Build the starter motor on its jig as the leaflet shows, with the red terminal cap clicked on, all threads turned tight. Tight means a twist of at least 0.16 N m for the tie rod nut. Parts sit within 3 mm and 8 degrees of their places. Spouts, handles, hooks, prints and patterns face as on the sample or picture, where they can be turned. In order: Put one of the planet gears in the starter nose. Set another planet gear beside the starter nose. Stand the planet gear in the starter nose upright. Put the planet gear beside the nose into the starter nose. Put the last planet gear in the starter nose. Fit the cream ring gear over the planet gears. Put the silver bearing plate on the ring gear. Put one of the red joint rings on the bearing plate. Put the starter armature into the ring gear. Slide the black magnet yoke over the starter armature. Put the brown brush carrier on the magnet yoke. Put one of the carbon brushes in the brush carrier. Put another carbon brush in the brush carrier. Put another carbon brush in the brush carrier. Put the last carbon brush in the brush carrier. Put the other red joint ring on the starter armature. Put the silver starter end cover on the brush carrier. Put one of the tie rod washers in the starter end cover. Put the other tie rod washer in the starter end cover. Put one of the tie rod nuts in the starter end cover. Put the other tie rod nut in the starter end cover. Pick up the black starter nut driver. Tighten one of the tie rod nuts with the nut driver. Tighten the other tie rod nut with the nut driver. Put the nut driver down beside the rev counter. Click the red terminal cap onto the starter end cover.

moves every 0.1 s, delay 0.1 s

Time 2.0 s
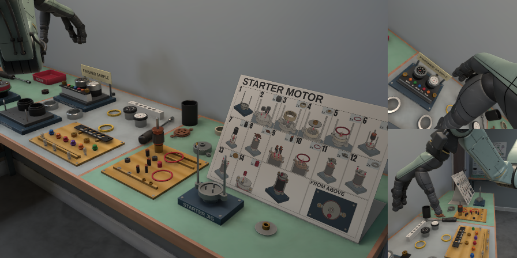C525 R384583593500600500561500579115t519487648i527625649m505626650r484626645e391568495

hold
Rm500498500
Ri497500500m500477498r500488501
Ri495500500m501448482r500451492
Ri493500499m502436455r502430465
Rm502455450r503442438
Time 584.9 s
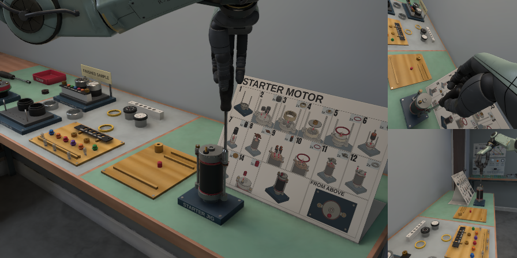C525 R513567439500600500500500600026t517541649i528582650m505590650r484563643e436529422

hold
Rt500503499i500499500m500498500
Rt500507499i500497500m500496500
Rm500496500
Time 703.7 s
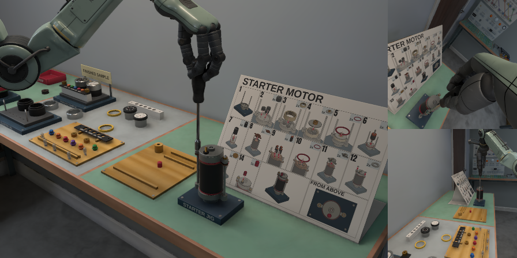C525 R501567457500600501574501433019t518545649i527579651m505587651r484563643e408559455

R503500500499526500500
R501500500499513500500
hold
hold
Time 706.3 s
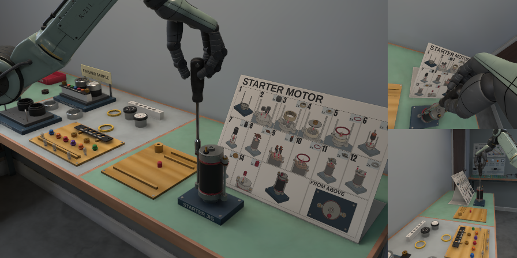C525 R497567456500600499587500550026t517541648i527583650m506590650r484563643e406563437

R499500494501456501500
R500500494501457501500
R500499495501465501500
R500499496501475500500
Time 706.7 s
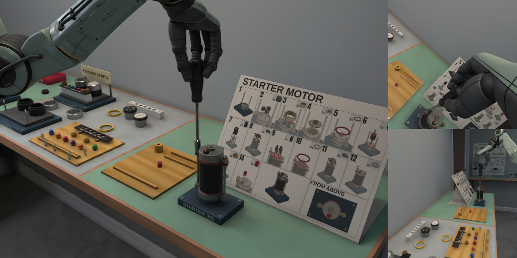C525 R497567453500600500547500588026t517541648i527583650m506590650r484563643e414557432

R500499498500487500500
hold
hold
R500500500
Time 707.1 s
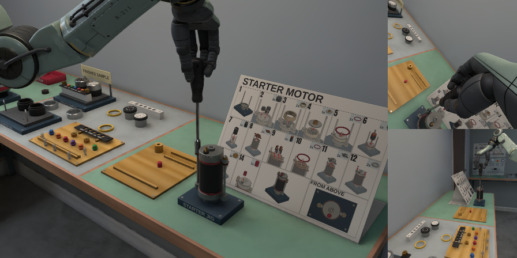C525 R497567453500600500531500595026t517541648i527583650m506590650r484563643e418552430

Rt500503500i500497500m500497500
Rt501506500m500496500
Rt501506500i500497500
Rt501507499i501497500m499495500
Rt501510498
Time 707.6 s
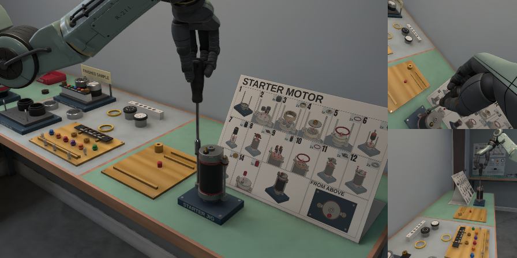C525 R497567453500600500531500595022t517543649i527581650m506588650r484563643e418552430

Rt502512497i501497500
Rt501513496i500497500m500494498
Rt500511497m501493498
Rm502493498
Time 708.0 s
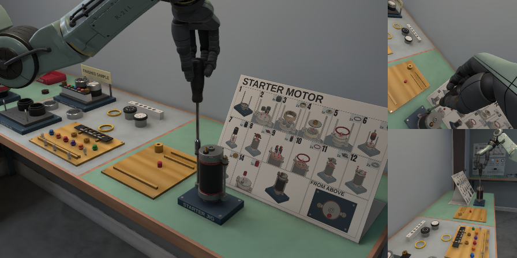C525 R497567453500600500531500595018t519547649i528580651m504588651r484563643e418552430

hold
hold
R500500501500510500500
R500501503500521500500
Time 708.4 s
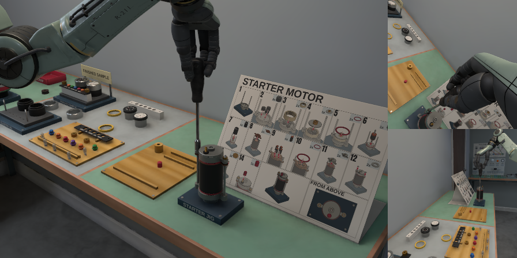C525 R497567453500600500533500594018t519547649i528579651m505588651r484563643e417554430

R499501505500532500500
R499501506500541500500
R500501506500544500500
R502501506500544500500
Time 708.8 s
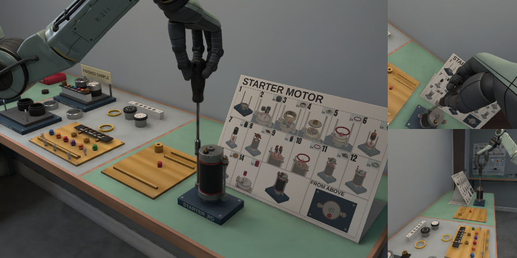C525 R497567455500600500576500565018t519547649i528579651m505588651r484563643e408562435

R504501506499544500500
R505501505499545500500
R505500504499545500500
R505501503499544500500
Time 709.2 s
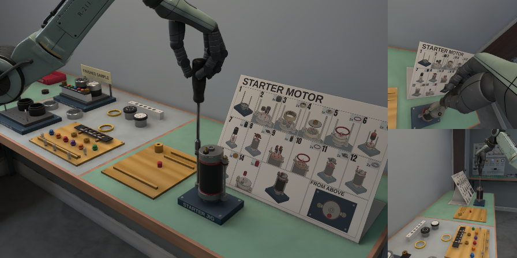C525 R498567457499600501599500512018t517547649i528579651m506589651r484563643e403564442

R505501502499545500500t501500500
R506500501499546500500t501498500i500501500r501498500
R507501501499545500500t501496500i499500500r501497499
R506501500499537500500t502499500i500499500r501496499
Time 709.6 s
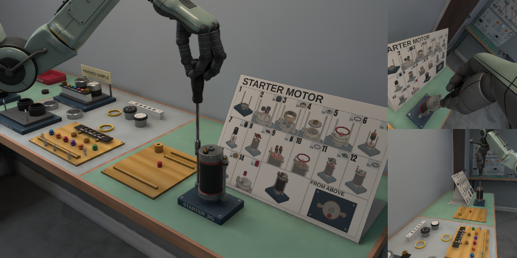C525 R500567457500600501585501447021t515542650i528577650m507587650r484565644e406561452

R503500500499526500500t503504499i500499500
R501499500499514500500t504511498
Rt504513497
hold
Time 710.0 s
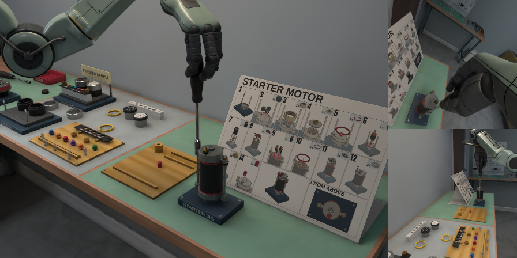C525 R502567457501600500556500417020t517541650i528576650m506585650r485561643e412556458

Rt502507498
Rt502510498
Rt502513497
hold
hold
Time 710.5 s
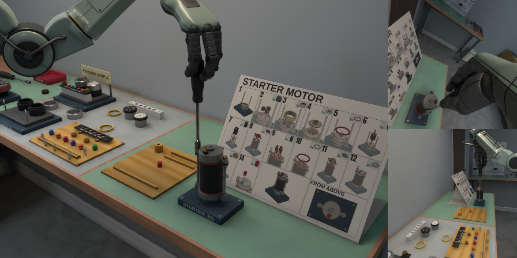C525 R502567457501600500556500417019t518544649i528576650m506587650r485561643e412556458

Rt502510497
Rt500497499i499503500m500502500
Rt501497499m500503500
Rt501497499i500503500m500504500
Rt500492501i500503500m500502500
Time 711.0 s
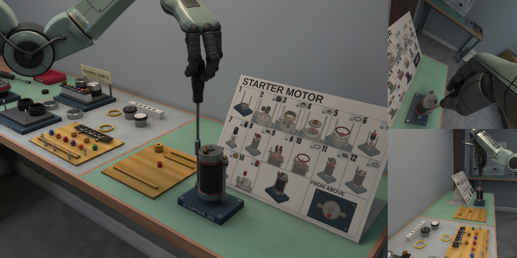C525 R502567457501600500556500417023t519543648i527579650m506590651r485561643e412556458

Rt499495501i500503500m500499500
Rt499498501m499498500
Rt499502500
Rm499499499
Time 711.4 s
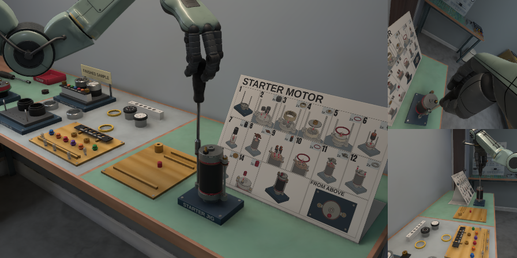C525 R502567457501600500556500417029t518538649i527582650m506591651r485561643e412556458

Rt500502499
hold
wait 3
R498499500500490501500
R497500501500478501500
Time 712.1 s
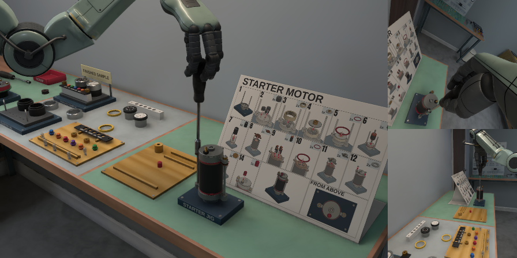C525 R502567457500600500558500418026t518541648i527582650m505590650r485561643e412556458

R495500500501466500500
R494500500501458500500
R493500498500455500500
R494500498501455500500
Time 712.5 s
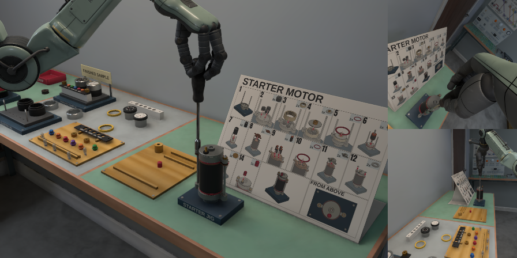C525 R500567458499600500592501460026t518541648i527582650m505590650r485561643e406562452

R495500497501456500500
R496500496501456499500
R496500496501455500500
R496500495501455500500
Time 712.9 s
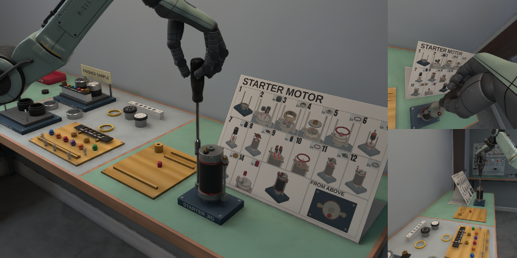C525 R498567456500600499594500535026t518541648i527582650m505590650r485561643e405564439

R498500494501456500500
R499500494501456501500
R500499494501457501500
R500499495501465501500
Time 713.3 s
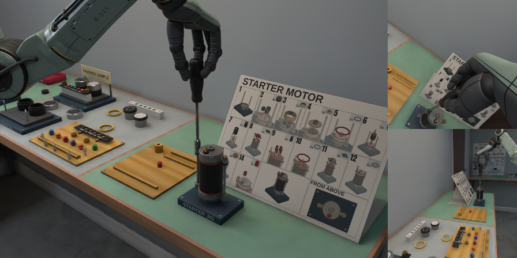C525 R497567454500600499552500585026t518541648i527582650m505590650r485561643e414557432

R500500496501475501500
R500500498501487500500
R500499500500496500500
hold
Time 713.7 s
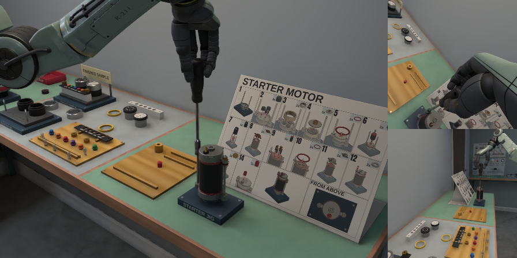C525 R497567453500600500531500595026t518541648i527582650m505590650r485561643e418553430

hold
R500500500t500503500i500497499m500497500
Rt500506500i500496500m500496500
Rt501506500
Rt501507499i500497500m500496500
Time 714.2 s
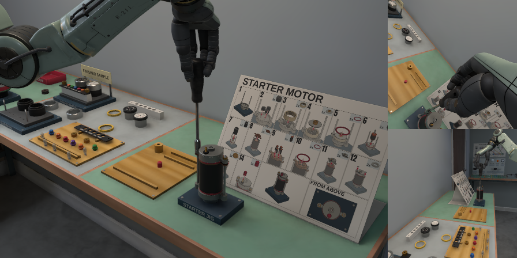C525 R497567453500600500531500595022t518543649i527580650m505588650r485561643e419552430

Rt501510498i501496500
Rt501512497m500495500
Rt501513496i501495499
Ri500493498m501493498
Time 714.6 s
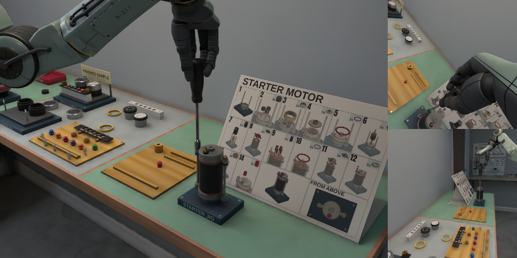C525 R497567453500600500531500595019t519545649i528579651m505588651r485561643e419552430

Rt500511497m501493498
hold
hold
R500500501500510500500
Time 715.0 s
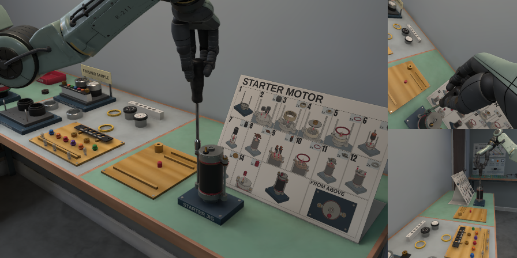C525 R497567453500600500531500595018t518545649i529577650m505588651r485561643e419552430

R499500503500522500500
R499501505500532500500
R500500506500540500500
R501500506500544500500
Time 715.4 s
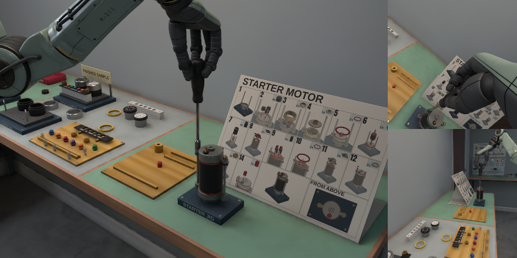C525 R497567454500600500564500577017t517546649i528575650m506588651r485561643e413558432

R502500506499545500500t501501499
R503500505499544500500t502498500i499500500m500495499r500498499
R504500505499544500500t501497500i500503501r501496498
R505500504499545500500t503501499i500504501m500498499
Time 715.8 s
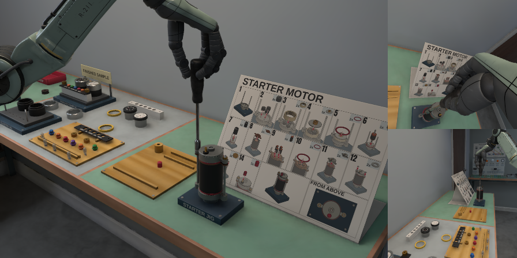C525 R498567457499600501599501512018t516542649i528572649m506585650r485563644e404564442

R505500503499545499500t504506499r501495498
R506500502499545499500t505512497
R506500502499546500500
R506500501499544501500t502509499r500498499
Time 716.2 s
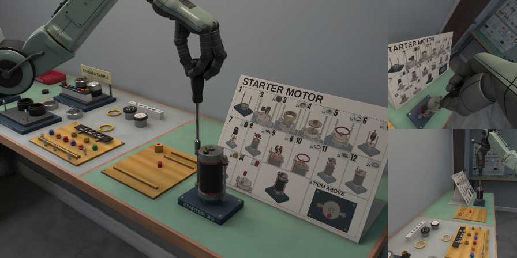C525 R501567457500600501584501446019t518544649i528575650m506588650r485559642e406562452

R505500500499536501500t502509499i500498500
R504499500499526500500t501511498r500500501
R502499500499514500500t501509498
R500500499t500505499
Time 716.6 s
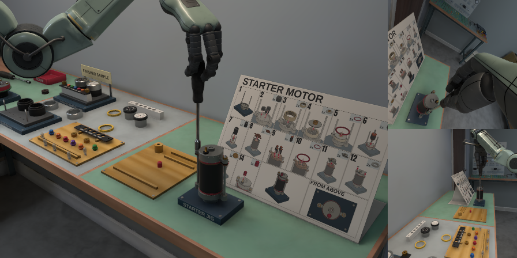C525 R502567458501600501557500418016t518547649i528574650m506589651r485560643e411556457

Rt500500499r500500499
hold
R500500500
Rt500500499i499502500m499500499r500503502
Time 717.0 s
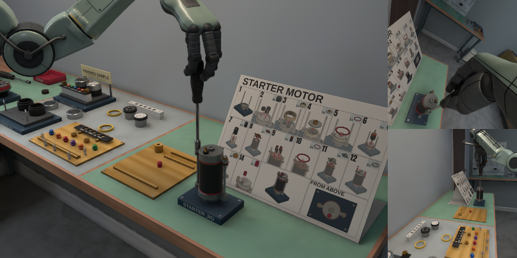C525 R502567457500600500556500417017t517545649i528573650m506588650r485559642e412556458

Rt501497499i499503500m498503499
Ri499503500m498503499r500504502
Rt500494500i500503500m498503499r499505502
Ri500503500m500501500r500502501
Rt499497501i500503500m501499501r500499500
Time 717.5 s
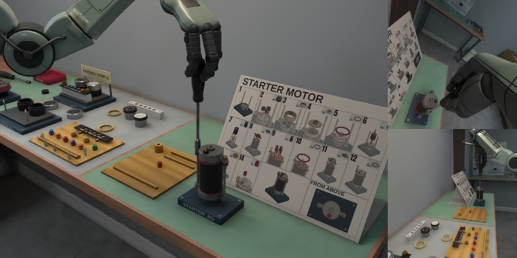C525 R502567457500600500556500417024t518541648i527577650m504591649r485563644e412556458

Rt499500501i500504500m501498501
Rt500501500
Rt500502500r499500499
Ri500501500r499501499
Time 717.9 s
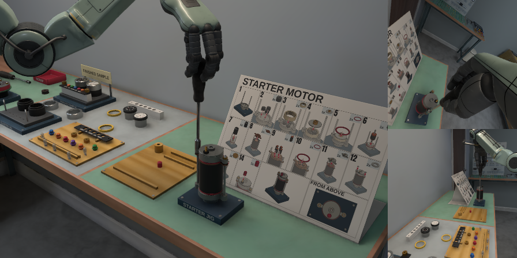C525 R502567457500600500556500417028t517539649i527581650m505590650r485562644e412556458

hold
Rt500501500
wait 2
R499500500500494500500
R498500501500484500500
